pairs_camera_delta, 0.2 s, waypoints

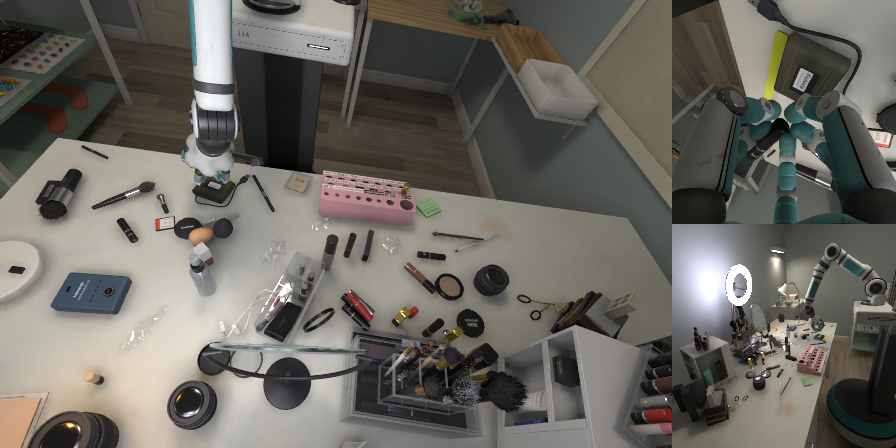R -315 -138 763, -41 17 90, -79 42 -44, 18, tips 0 -18 143, 14 -4 142, 9 12 141, -7 17 143, -17 -10 143. Base. Camera 661, 14 -59 -80

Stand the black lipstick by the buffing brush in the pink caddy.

position x=+35 y=-10 z=+0 rotation rx=+11.2 ry=-11.6 rz=-15.6 grip=-4 thumb thumb_x=+0 thumb_y=-1 thumb_z=+0 index index_x=+0 index_y=+0 index_z=+0 middle middle_x=+0 middle_y=+0 middle_z=+0 ring ring_x=-1 ring_y=-5 ring_z=-2 little little_x=+2 little_y=+5 little_z=-2 | base forward=+0 left=+0 turn_left=+0.0
